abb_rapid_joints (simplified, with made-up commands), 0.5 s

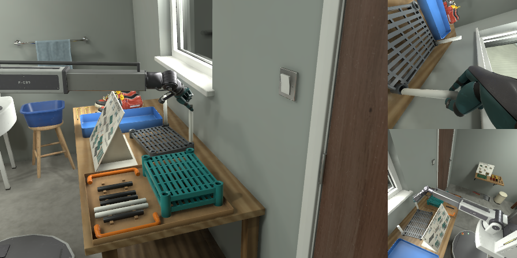R joints 3 86 290 47 -60 -119, 927 80 228, 60 1 -80, 1 100 2, 0, tips 13 34 122, 16 64 123, 7 33 73, -8 29 66, -17 30 59. Torso joints 702. Base. Camera 618 -1507 738, 19 91 -36, 98 -21 -2
MoveAbsJ [2.6,86.5,290.4,46.8,-60.4,-118.9], v10, fine, tool0;
g_MoveTo 0.0;
Set_thumb [13.5,34.2,121.9];
Set_index [16.0,64.4,122.6];
Set_middle [7.0,33.1,73.4];
Set_ring [-7.7,29.2,65.8];
Set_little [-17.2,30.4,58.7];
Set_torso [702.1];
Set_base [0.0,0.0,0.0];

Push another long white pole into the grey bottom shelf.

MoveAbsJ [2.7,86.3,290.3,47.0,-60.2,-119.2], v10, fine, tool0;
Set_thumb [15.5,40.2,119.9];
Set_index [16.0,61.4,121.6];
Set_middle [7.0,33.0,77.4];
Set_ring [-8.0,29.2,68.8];
Set_little [-16.2,31.5,62.8];
